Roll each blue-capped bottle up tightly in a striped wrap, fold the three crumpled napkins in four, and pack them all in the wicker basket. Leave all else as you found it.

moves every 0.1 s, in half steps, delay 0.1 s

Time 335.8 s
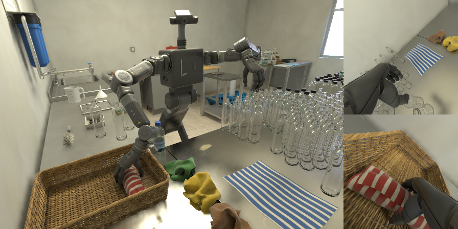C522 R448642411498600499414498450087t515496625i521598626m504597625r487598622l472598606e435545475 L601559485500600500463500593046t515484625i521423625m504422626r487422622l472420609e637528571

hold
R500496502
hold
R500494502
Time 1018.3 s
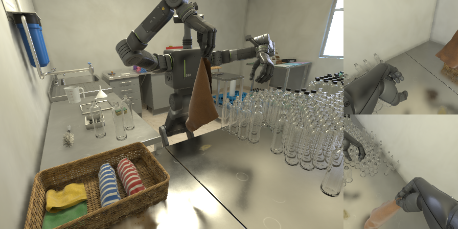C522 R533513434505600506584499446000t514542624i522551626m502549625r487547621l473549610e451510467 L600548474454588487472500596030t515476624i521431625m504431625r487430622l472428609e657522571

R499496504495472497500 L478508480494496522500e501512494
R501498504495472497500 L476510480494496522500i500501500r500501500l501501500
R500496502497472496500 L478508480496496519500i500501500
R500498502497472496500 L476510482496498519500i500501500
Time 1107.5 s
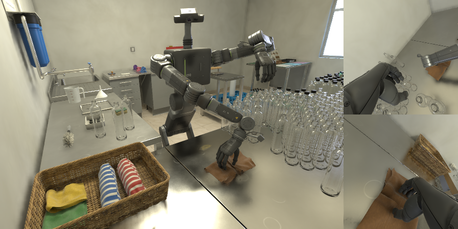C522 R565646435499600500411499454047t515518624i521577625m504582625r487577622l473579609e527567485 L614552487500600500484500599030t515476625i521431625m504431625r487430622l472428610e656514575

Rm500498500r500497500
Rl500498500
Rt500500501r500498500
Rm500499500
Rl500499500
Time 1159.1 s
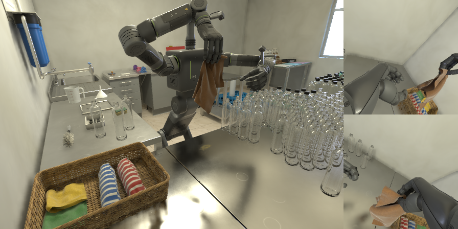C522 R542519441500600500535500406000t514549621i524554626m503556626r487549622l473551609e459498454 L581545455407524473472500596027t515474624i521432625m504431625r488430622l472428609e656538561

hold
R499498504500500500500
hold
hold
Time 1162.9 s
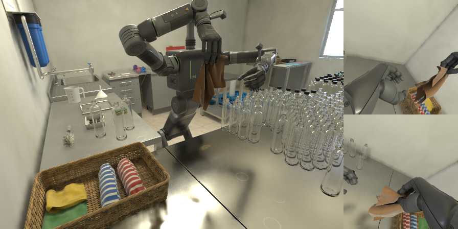C522 R541520441504600502524501403000t514549621i524554626m503556626r487549622l473551609e459498454 L579543454408529472471500596026t515473624i521432625m504432625r488431622l473429609e655528559

R493500504505522493500 L485490495502498491500t500501500m500501500l500501500e491478484
R493500504503520493500 L485490495t500497499e491478486
R493500506503520493500 L483490495501498496500t500501500i500499500m500499500r500501500l500501500
R493500506502522491500 L483490497i500501500m500501500
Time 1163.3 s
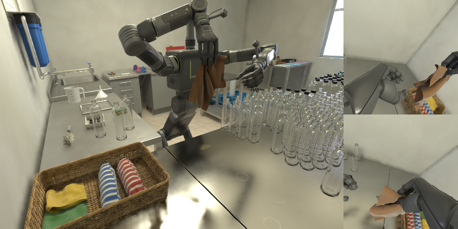C522 R540521441509600504509503401000t514549621i524554626m503556626r487549622l473551609e459498454 L575542452410535472471500596024t515472624i521433625m504433625r488432622l472430609e653523556

R493500506502522491500 L483492497r500501500l500501500
R493500506503520493500e492488510 L483494497500498500500t500497500m500501500
R493500506503520493500e489480516 L483494497500496500500t500499500m500501500r500501500l500501500
R493500507500520492500e490484512 L485494499500496502500t500497500i500501500
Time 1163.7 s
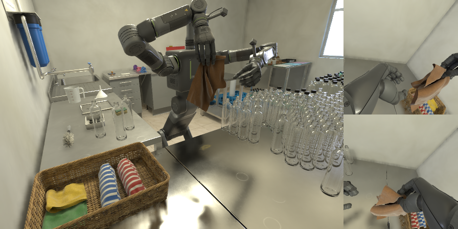C522 R538521441515599504495505400000t514549621i524554626m503556626r487549622l473551609e458497455 L572541451411536472470500595023t515472624i521434625m504433625r488433622l472431609e652522553

R493500507500522492500e493492506 L485494499498496502500t500501500m500501500l500501500
R493500506500522492500e494488509 L485496497498496502500t500498500
R493502506500520492500e491486514 L485498497499496504500t500501500m500501500r500501500
R493500506500518492500e492490512 L485496499497496505500t500497500i500501500
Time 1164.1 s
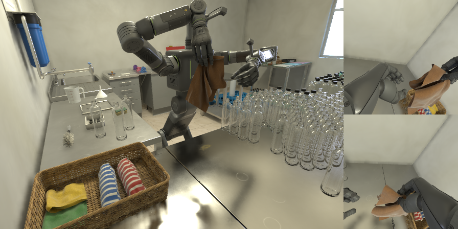C522 R537522442521598502480507402000t514549621i524554626m503556626r487549622l473551609e456495457 L569540450411535469467500594021t515471624i521435625m504434625r488434622l472432609e651527550

R493498506501518494500 L488496500497494505500t500501500
R495498505501514496500 L492496502
R497498507499510496500 L496496501498496502500
hold
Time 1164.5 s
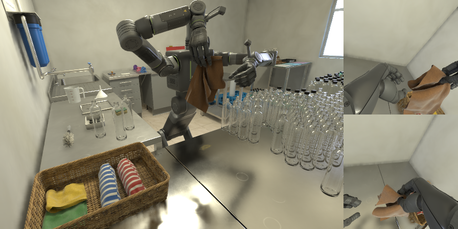C522 R536522442526597500469508405000t514549621i524554626m503556626r487549622l473551609e455493459 L567540449412532466464500593020t515470624i521436625m504435625r488435622l472432609e650533548

L498498502
R500498502
hold
hold
hold
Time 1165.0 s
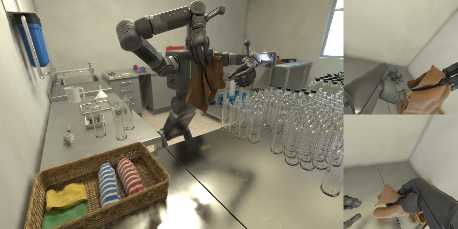C522 R536522442527596499468508406000t514549621i524554626m503556626r487549622l473551609e455493459 L566540449412531465463500593021t515471624i521436625m504435625r488435622l472432609e650534548

hold
hold
hold
hold
hold
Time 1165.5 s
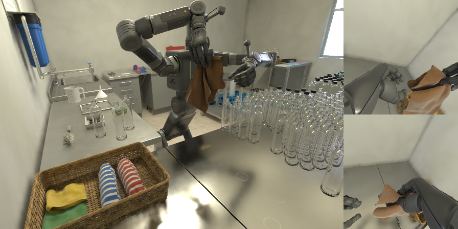C522 R536522442527596499468508406000t514549621i524554626m503556626r487549622l473551609e455493459 L566540449412531465463500593021t515471624i521436625m504435625r488435622l472432609e650534548

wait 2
L496498503t500498500l500501500
L494498501t501494499i500502500m500501500r500501500
L489498498t500499500i499500500m500501500l500501500
L489498496t500495499i500502500m500502500r500501500l500502500
L487498495t500501500i500499500m500499500
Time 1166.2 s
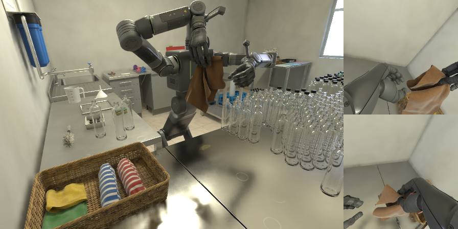C522 R536522442527596499468508406000t514549621i524554626m503556626r487549622l473551609e455493459 L565540448412531465463500593017t516468624i521436625m504436625r488435622l472433609e650535547

L485496495t500497500i500502500m500501500r500501500
L483496495t500502501i500499500m500500501
L483496495t500497499i500502499m500502499r500502500l500501500
L482498493t500501500i501500500m500501500e488500482
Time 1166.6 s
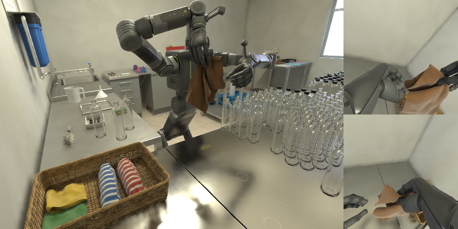C522 R536522442527596499468508406000t514549621i524554626m503556626r487549622l473551609e455493459 L562540446412531465463500593015t515467624i521437625m504436626r488436622l472435609e648536544

L482498493t500496499i500503500m500501499l500502500
L483498495t499502501i500499501m500501501
L483498497t500499500i499500500m500501500
L483496497t501493498i500503499m500503499
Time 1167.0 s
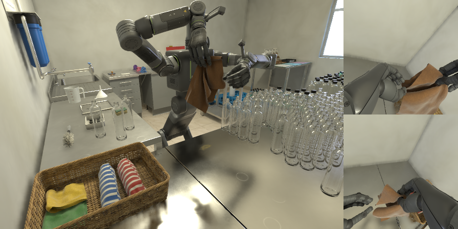C522 R536522442527596499468508406000t514549621i524554626m503556626r487549622l473551609e455493459 L558540445412531465463500593012t515465624i521438625m504438625r488438622l472437609e646536541

L485496495t500502501i500501500m500501500
L483496495
L485498495
L484498493
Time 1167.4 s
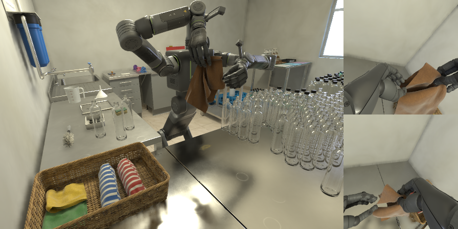C522 R536522442527596499468508406000t514549621i524554626m503556626r487549622l473551609e455493459 L554540443412531465463500593012t515466624i521439625m504439625r488438622l472437609e644537538

L484498493t500501500
L486498493
L491498494
L493498495
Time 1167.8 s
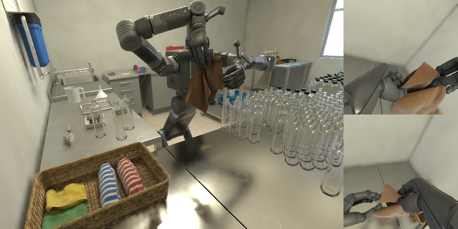C522 R536522442527596499468508406000t514549621i524554626m503556626r487549622l473551609e455493459 L551540441412531465463500593014t515468625i521439625m504439625r488438622l472437609e641538535

L495496497
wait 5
L501498504
hold
hold
Lt500494500i500504500m500505500r500505500l500505500
hold
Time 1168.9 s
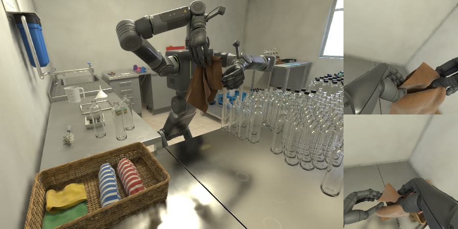C522 R536522442527596499468508406000t514549621i524554626m503556626r487549622l473551609e455493459 L551540440412531465463500593014t515468625i521439625m504439625r488438622l472437609e640538533

Lt500494500i500505500m500505500r500505500l501505500
Lt500495500i500505500m500505500r500505500l501505500
Lt500495500i500505500m500505500r500505500l500505500
Lt500494500i500505500m500505500r500505500l500505500
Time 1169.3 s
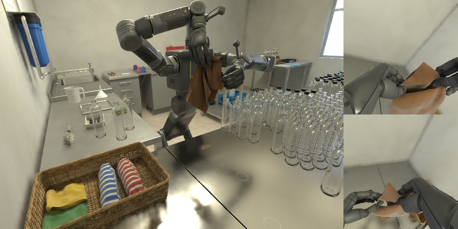C522 R536522442527596499468508406000t514549621i524554626m503556626r487549622l473551609e455493459 L551540440412531465463500593001t515461625i521444625m504445626r488444622l473443609e640538533

Lt500493499i500506499m500506499r500505500l500505500
Lt500494499i500507498m500507499r500505500l500505500
Lt500490497m500504498r500504500
Lt502477492i499512496m501507496
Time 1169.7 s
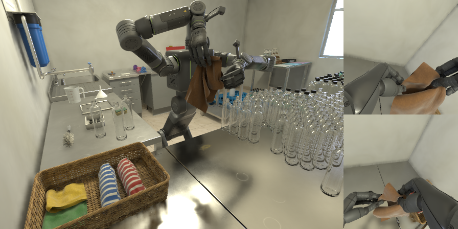C522 R536522442527596499468508406000t514549621i524554626m503556626r487549622l473551609e455493459 L551540440412531465463500593000t515461626i521447626m504448627r488451622l472450609e640538533

Lt503466485i498518493m501510494
Lt504465483i497520491m501509495
Lt504465483
hold
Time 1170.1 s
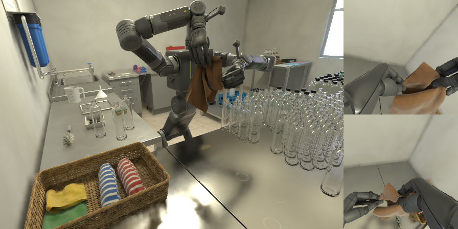C522 R536522442527596499468508406000t514549621i524554626m503556626r487549622l473551609e455493459 L551540440412531465463500593000t514458625i520447626m503450625r488453622l472451609e640538533

hold
hold
hold
hold
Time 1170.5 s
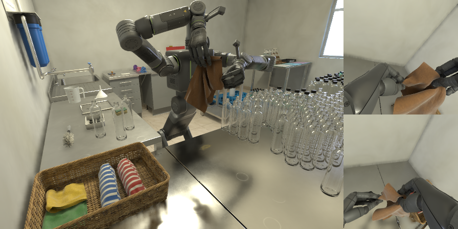C522 R536522442527596499468508406000t514549621i524554626m503556626r487549622l473551609e455493459 L551540440412531465463500593000t515454624i524447626m504451625r488453622l472451609e640538533

hold
hold
hold
hold
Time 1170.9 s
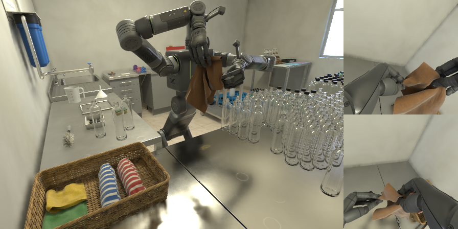C522 R536522442527596499468508406000t514549621i524554626m503556626r487549622l473551609e455493459 L551540440412531465463500593000t515454624i524447626m504451625r488453622l472451609e640538533

hold
hold
hold
hold
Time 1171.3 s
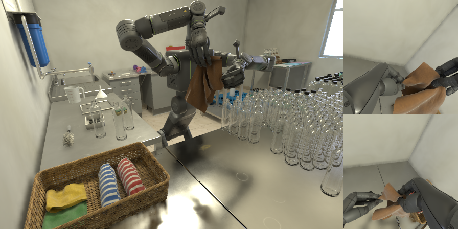C522 R536522442527596499468508406000t514549621i524554626m503556626r487549622l473551609e455493459 L551540440412531465463500593000t515454624i524447626m504451625r488453622l472451609e640538533

hold
hold
hold
hold
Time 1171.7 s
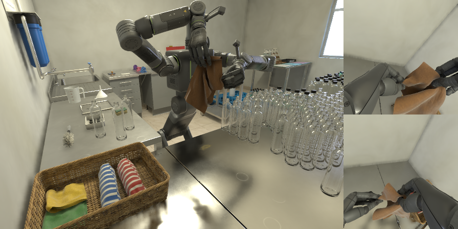C522 R536522442527596499468508406000t514549621i524554626m503556626r487549622l473551609e455493459 L551540440412531465463500593000t515454624i524447626m504451625r488453622l472451609e640538533

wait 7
R499498506500498500500 L501498504496502499500
R500500510500496500500 L501496504493502497500
R501502514498494500500 L503496504489504496500
R501504516498492500500 L501496506485506495500e503504504
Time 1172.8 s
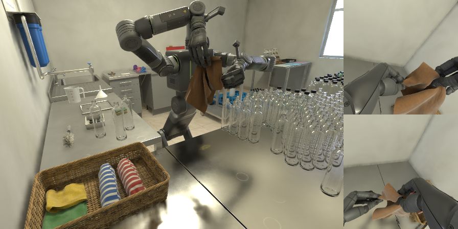C522 R536522443527596500469508405000t514549621i524554626m503556626r487549622l473551609e455493459 L551540440412531465464503593000t515454624i524447626m504451625r488453622l472451609e640539533

R501504516498488500500 L503496505480506494500
R502506518498488500500 L503496504478508492500
R502506520498488500500 L503494504478508490500
R502506520498488500500 L503496504478508490500
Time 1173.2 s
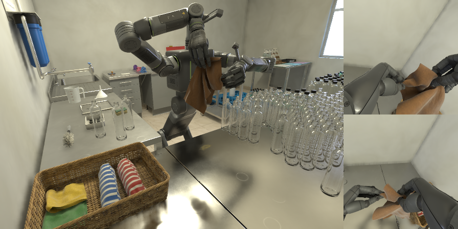C522 R536524446527596500476507403000t514549621i524554626m503556626r487549622l473551609e454494459 L551539440411531465469516594000t515454624i524447626m504451625r488453622l472452609e641541534

R502506518498488500500 L503496504478506492500
R501504516498488500500 L503496504480506494500
R501502514498490500500 L501496504487504495500
R502502510 L501496504489504496500
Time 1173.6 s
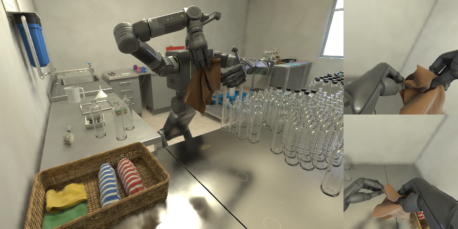C522 R536525449526596501484505401000t514549621i524554626m503556626r487549622l473551609e452496459 L551539440412531465475531592000t514454624i524448626m504451625r488453622l472452609e641544535

R502500508t504512494i496489495m501494496r500503500l499503500
R501498506500498500500t502496500i497498498m501500498r500507500l499508500
Rt502485503i498506500m501505499r501508500l499511500
Rt502483504i498506500m501505499r501507499l500507500
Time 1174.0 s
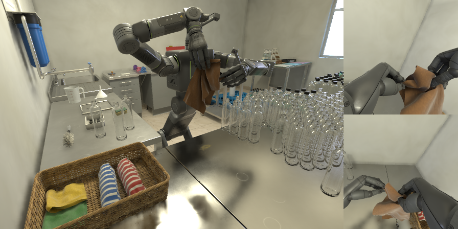C522 R536526450526596501487505401000t513549621i522555625m503557626r487552622l472554609e452496459 L551538440412531465477536590000t514454624i524448626m504450625r488453622l472452609e641545535

Rt502484503i499506500m500504500r500507500l500505500
Rt500494501i500503500
Rt500499500i500501500
Rt500499500i500503500m500503500r500504500l500504500
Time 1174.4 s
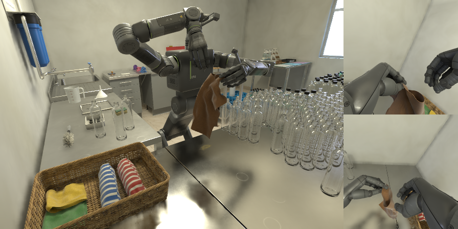C522 R536526450526596502487505401016t515530624i521562625m504561625r488561622l472563609e452496459 L551539440412531465477536590000t514454624i524448626m504450625r488453622l472452609e641545535

Rt500495500i500506500m500506500r500507500l500507500
hold
Rr500503500
hold
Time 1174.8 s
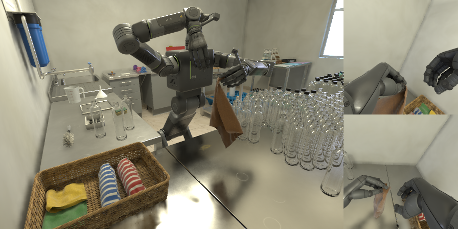C522 R536526450526596502487505401025t515527624i521567625m504567625r487568622l472569609e452496459 L551539440412531465477536590000t514454624i524448626m504450625r488453622l472452609e641545535

hold
Rm500501500l500501500
R496490501500498498500 L503496505502498500500
R489482498499496496500t500499500i500501500m500501500r500501500 L507496507506496499500
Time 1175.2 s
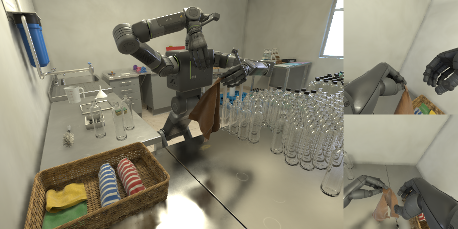C522 R536526450526596502487505401027t515526624i521568625m504568625r487568622l472570609e452496459 L551539440412531465477536590000t514454624i524448626m504450625r488453622l472452609e641545535

R481472496497492495500 L510494508510492498500
R474466495496488491500t500498500i500502500m500501500r500502500l500501500 L512492510514490497500
R470460492496486489500i500501500m500501500 L517490513516488497500
R467462490497486486500i500501500m500501500l500501500 L521490512519486494500
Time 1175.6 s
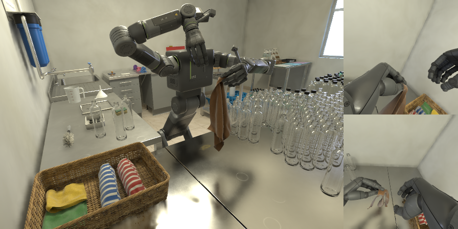C522 R533521448530595502492504400029t515525624i521569625m504569625r487569622l472571609e446499460 L553538441414534463473530591000t514454624i524448626m504451625r488453622l472452609e642542536

R474474491499488484500l500501500 L521488512521484494500
R478488492499490484500 L521484512524484495500
R484500489501492484500 L521484512524484495500e502432508
R485506487503492483500 L520480510524484495500e500428508
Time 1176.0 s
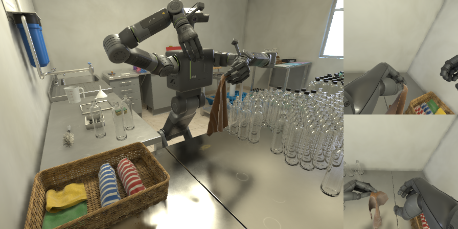C522 R528516446540592504501503400031t515524624i521570625m504570625r487570622l472572609e438507462 L557537443419543460464518592000t515454624i524447626m504451625r488453622l472452609e644532538

R489510484503492483500 L520476508522484496500
R491512484503492483500 L520476506523484493500
R493514483505494483500 L520474506523484493500
R494516481505494483500 L520472506523484493500
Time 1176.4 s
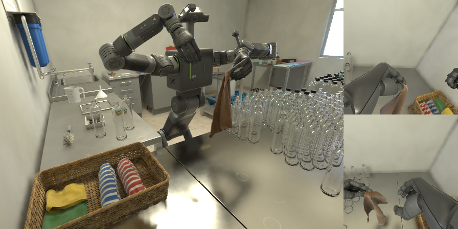C522 R525518442550586508508505400031t515524624i521570625m504570625r487570622l472572609e431515465 L561533444425552458454505589000t515454624i524447626m504451625r488453622l472452609e643519539

R496520478505494483500 L520472506522484496500
R498520478505494483500 L520470506522484496500
R500522478505496483500 L520470506524484495500
R500522480504496481500 L520468506523484493500
